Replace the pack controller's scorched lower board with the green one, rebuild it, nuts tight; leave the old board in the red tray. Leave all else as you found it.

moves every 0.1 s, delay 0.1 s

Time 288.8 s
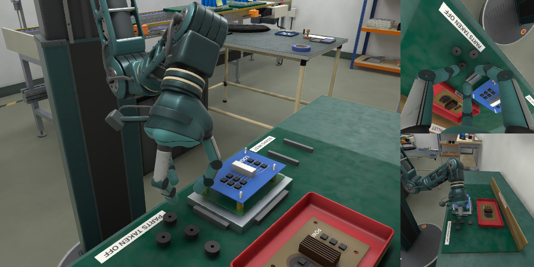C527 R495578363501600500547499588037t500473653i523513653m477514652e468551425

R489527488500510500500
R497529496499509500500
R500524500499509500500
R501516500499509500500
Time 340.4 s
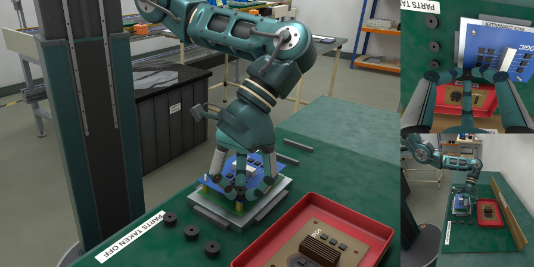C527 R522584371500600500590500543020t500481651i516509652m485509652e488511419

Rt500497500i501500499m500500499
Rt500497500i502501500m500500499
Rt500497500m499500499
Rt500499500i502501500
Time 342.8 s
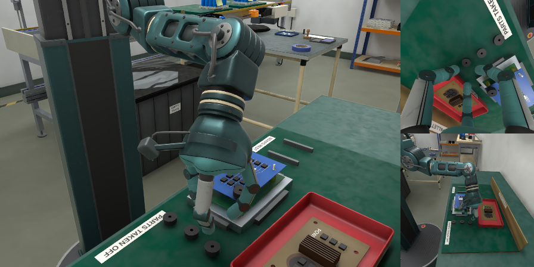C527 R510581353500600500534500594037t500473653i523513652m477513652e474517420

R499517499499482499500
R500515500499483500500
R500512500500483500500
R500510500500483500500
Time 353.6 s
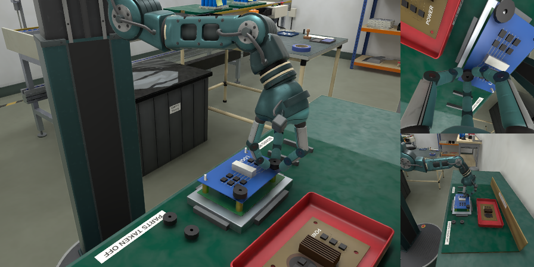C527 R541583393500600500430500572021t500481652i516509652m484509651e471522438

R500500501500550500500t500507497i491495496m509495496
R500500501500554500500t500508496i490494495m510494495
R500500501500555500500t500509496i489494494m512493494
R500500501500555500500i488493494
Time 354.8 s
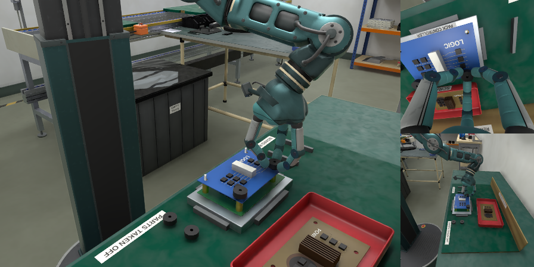C527 R541583393500600500600500499019t500482652i515509652m484509652e504501421

R501499499500555500500
R500499499501555499500
R500500499501555499500
R500500499500555499500
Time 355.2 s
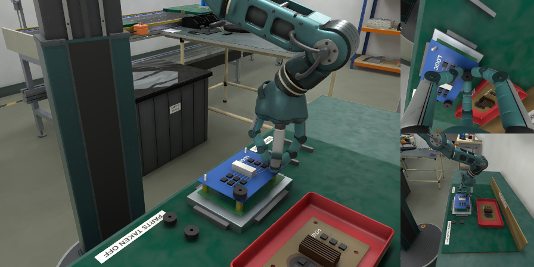C527 R541583393500600499566500425019t500482652i515509652m484509652e503498414

R500500499500556499500
R500500499500555499500
R500500499500555499500
R499500499499556499500
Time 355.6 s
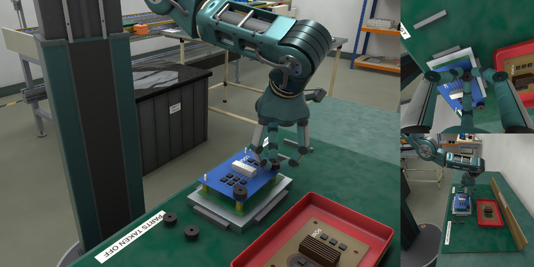C527 R541583393499600500499500400019t500482652i516509652m484509652e490508416

R499500499499556499500
R499500499499555499500
R499499500499555499500
R499499500499555499500t500508497i490495495m510493495
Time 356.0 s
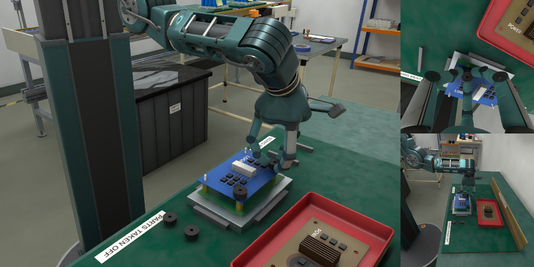C527 R541583393499600501419499441019t500482652i515509652m484509652e478517425

R499500500499554499500t500503499i496498498m504497498
R499499500498551499500t500499500i501500500m499500500
R499499500498536499500t500499500
Rt500499500i501501500m498501500
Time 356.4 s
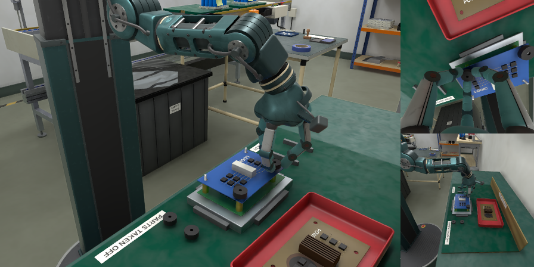C527 R541583393499600501402499518021t500481652i516509652m484509652e470522434

R500500500499489499500t500498500i502501500m498501500
R499500500499466500500t500496500i504502500m496502500
R499500499499453500500t500494500i505503500m496502500
R500499499500448500500m496502500
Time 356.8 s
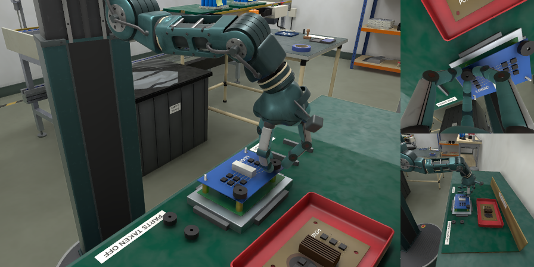C527 R541583393499600500400499506027t500478652i519511652m481511652e470522434

R501499499500446500500
R502500499500445499500
R501500499500445500500
R500499499500445500500
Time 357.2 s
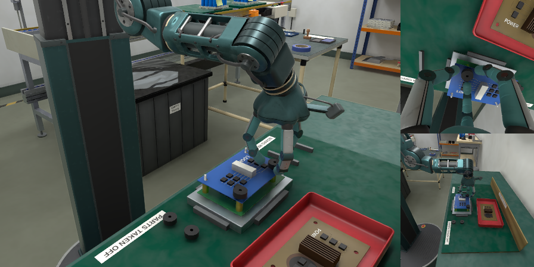C527 R541583393500600499427500432036t500474652i523513652m478513652e478517424

R500499500501446500500
R500500500500446501500
R501500500500446501500
R501499500500446500500
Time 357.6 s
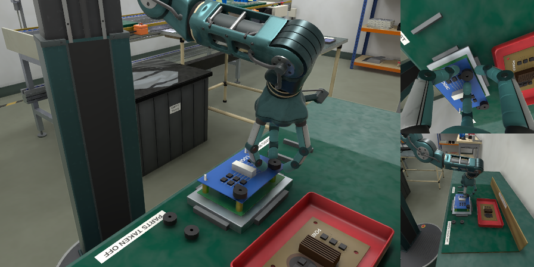C527 R541583393500600500490500400036t500474652i523513652m478513652e491507416

R501499500500445500500
R500500501500446501500
R500500501500446500500
R500500501500446500500
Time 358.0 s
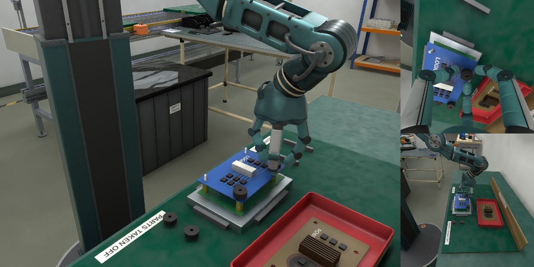C527 R541583393500600500574500433036t500474652i523513652m478513652e504497414

R500500501500446501500
R500499501499445500500
R499500501499445500500
R499500500499446500500
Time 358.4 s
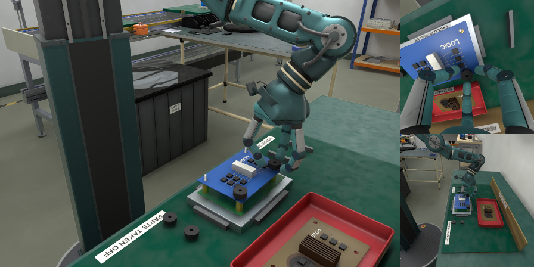C527 R541583393501600500600499509036t500474652i523513652m478513652e503502422

R500500500500446500500
R499501501500446501500
R499500500499446500500
R499500500499445500500
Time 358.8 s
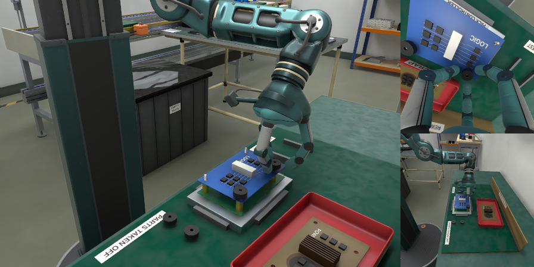C527 R541583393500600501561500579036t500474652i523513652m478513652e492513432

R499500501500445500500
R499500501500446500500
R499501500500447500500t500505500i496498500m503498500
R499501499500449499500
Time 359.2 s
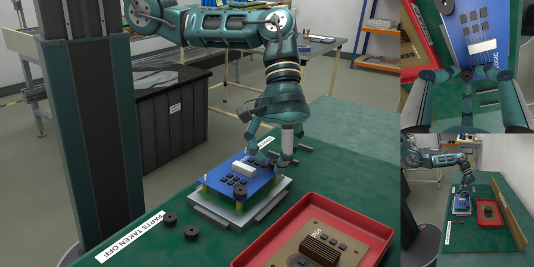C527 R541583393500600501492499600036t500474652i523513652m478513652e478520437

R500500499500456499500t500505500i496498500m503498500
R500499499499475499500t500505500i496498500m504498500
R500500499i496498500
Rt500501500i499500500m501499500
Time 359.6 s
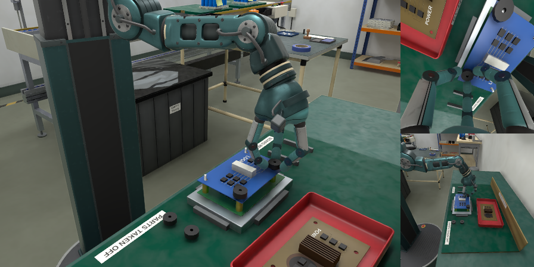C527 R541583393500600500429500571026t500480652i519511652m481511652e470522438

Rt500503498i496498498m503498498
Rt500506497i492495496m508496496
Rt500509496i488493494m511494495
R499500500m510494495
hold
Rt500508496m510494495
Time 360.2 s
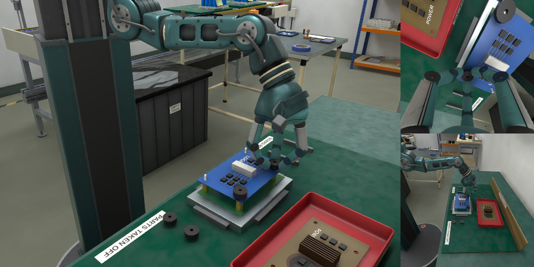C527 R541583393501600500429501570020t500482652i516509652m484509651e470522438

hold
Rt500509496
Ri489493494m511494495
R499500500500514501500
R499500500501534501500
R499500501500546500500
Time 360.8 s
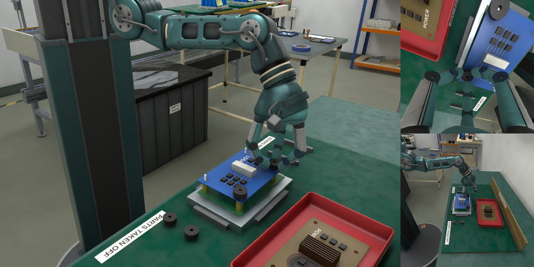C527 R541583393500600500441500580020t500482651i515509652m484509651e471522438

R499500501500552500500
R499500500500554500500
R499500500500555500500
R500500501500555501500
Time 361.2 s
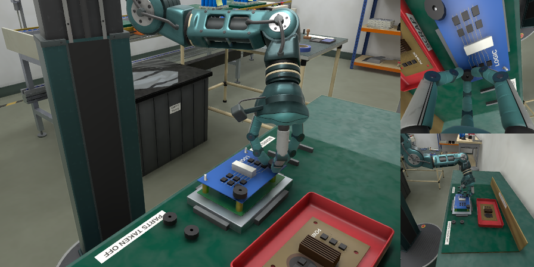C527 R541583393501600500515500599020t500483651i515509651m484509651e480519436

R500500501500555501500
R500500500501554500500
R500500500501555500500
R500500500500555500500
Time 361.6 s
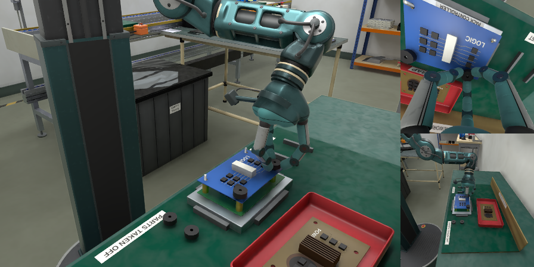C527 R541583393501600500583499555019t500483651i516509651m484509651e495510430

R500500500500554500500
R500500500501554500500
R500500500501555500500
R500500500500555500500
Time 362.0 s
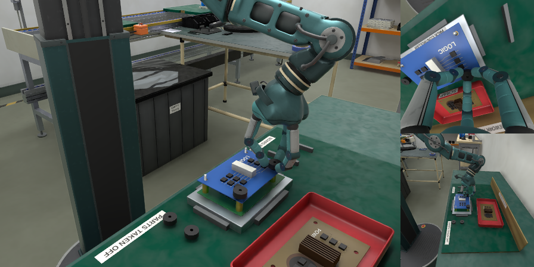C527 R541583393501600500599499486019t500483651i516509652m484509651e504500420

R500500499500555500500
R500499499501555500500
R500500499501554500500
R500500499500554499500
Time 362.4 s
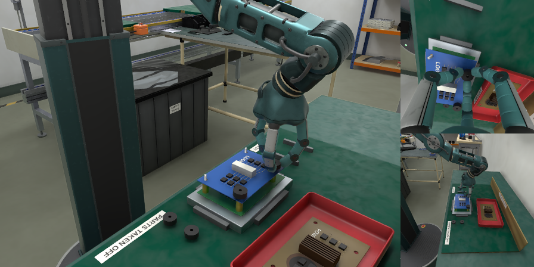C527 R541583393500600500556500417019t500483651i516509652m484509651e501499413

R500500499499555499500
R499500499500555499500
R499500499500555499500
R499500499500555500500
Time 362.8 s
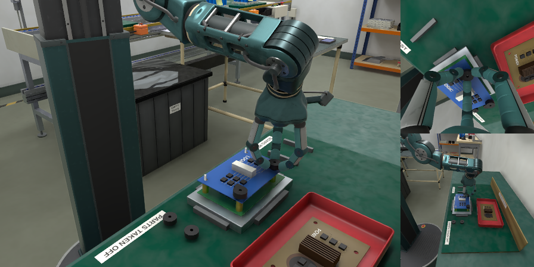C527 R541583393500600500467500406019t500482652i516509652m484509651e488510417

R499500499499555500500
R499500499499555500500
R499500500499555499500
R499500500499554499500t500505498i494496497m506496497
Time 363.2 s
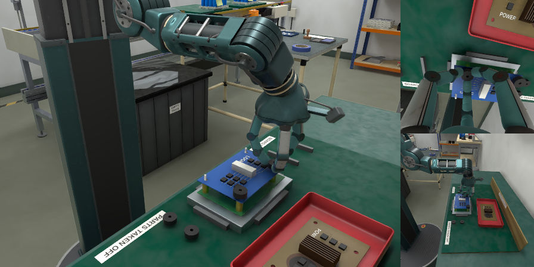C527 R541583393499600501408500461019t500482652i516509652m484509651e476519427

R498500499499552500500t500501500i499500500m501500500
R499499500499544500500t500499500i501500500m499500500
R499499500498523500500t500499500i501501500m499501500
R499500500498499500500t500498499i502501499m498501499
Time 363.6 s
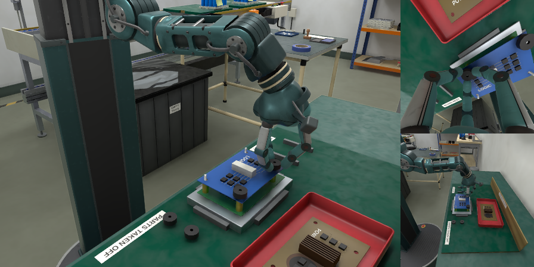C527 R541583393500600501404500529023t500481652i517510652m483510652e470522435

R499500499499474500500t500498500i502501500m498501500
R499500499500457500500t500495500i504503500m496502500
R500500499500449500500t500495500m496502501
R501500499499446500500t500496500i503502501
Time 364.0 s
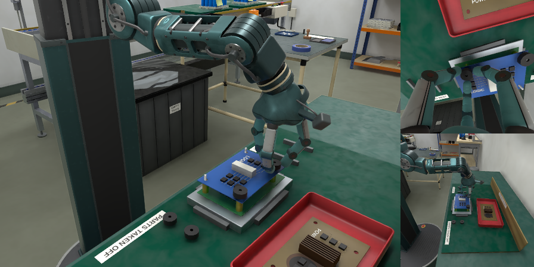C527 R540583393500600500401500486029t500477652i520511652m480511651e471521433

R501500499500445500500m498501501
R501500499500445500500i501501500
R501499500500446500500
R500499500500446500500
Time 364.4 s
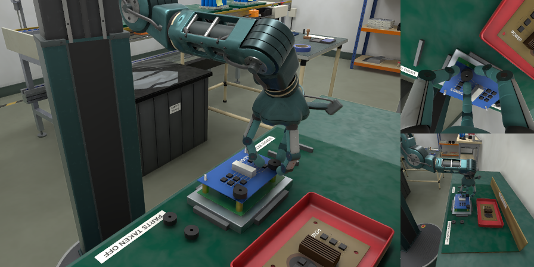C527 R540583393500600499444500417035t500474652i522513652m478513652e480516423

R500500500500445500500
R501500500500445501500
R501499500500446501500
R501499500500446500500
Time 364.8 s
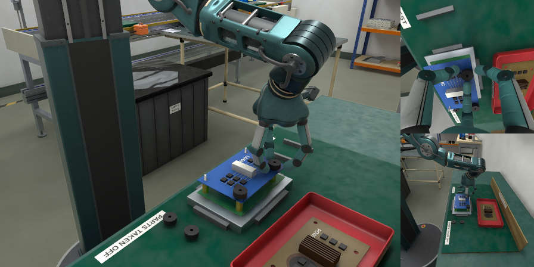C527 R540583393500600499513499401035t500474652i522513652m478513653e493506415

R500500501500446500500
R500500501500446501500
R500500501500445501500
R500499500500445500500
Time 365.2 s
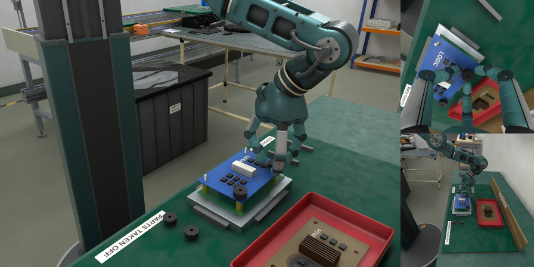C527 R541583393500600500587500451035t500474652i522513652m478513653e505497415

R499500501500446500500
R500500501499446500500
R500500500499446500500
R499500500500445500500
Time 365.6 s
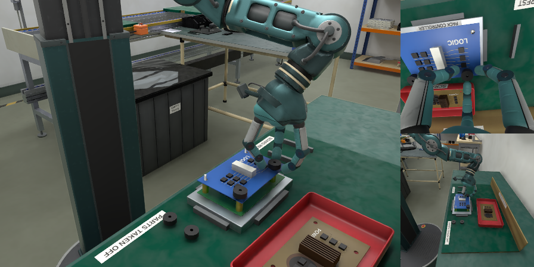C527 R541583393501600500595499532035t500474652i522513652m478513653e501504424

R499500501500446500500
R499500501499446500500
R499500500499446500500
R499501500500446500500
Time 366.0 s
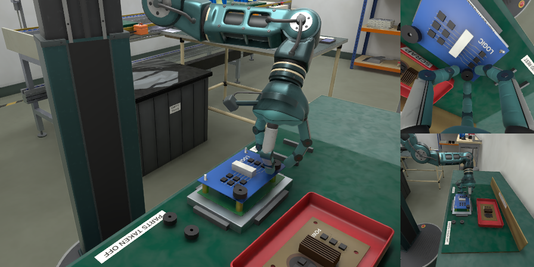C527 R541583393500600500550499587035t500474652i522513652m478513653e489515433

R499501500500446500500
R499500500499446500500t500502500i498499500m503499500
R500500500500448499500t500504500i497498500m504497500
R500500500500451499500
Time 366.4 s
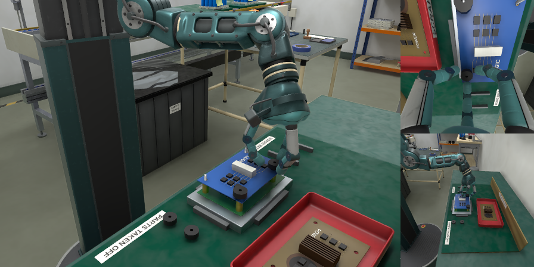C527 R540583393499600500461499592033t500475652i522513652m479512653e476521437

R500500499499467499500t500504501i497498501m505497500
R499500499499487500500t500504501i497498501
R500500499t500504500i496498500
R500500499500500500500t500503499i496498498m505497498
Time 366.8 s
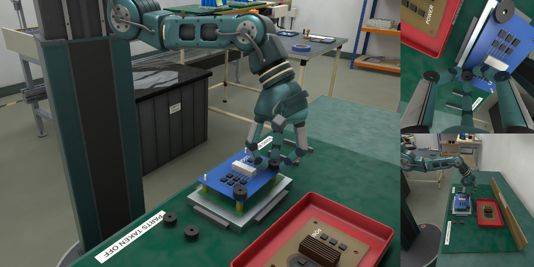C527 R541583393500600500429500570024t500480653i518511653m483510653e470522438

Rt500505497i493496496m509495496
R500500500500502500500
R499500500500517500500m508495496
R499500500501537500500t500505497i493496496m510494494
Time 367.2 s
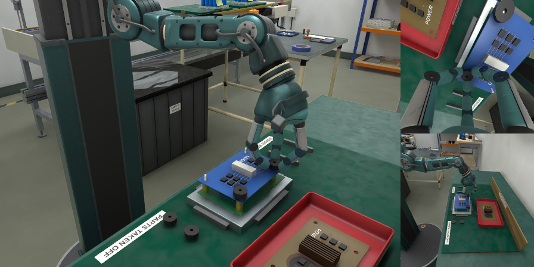C527 R541583393500600500429500571021t500481652i516509652m484509653e470522438

R500500500500549501500t500506497
R500500500500553501500t500507497i492496496
R500499500500554500500t500508497i491495496m511493494
R500499499500555500500t500509496i490494495m512492493
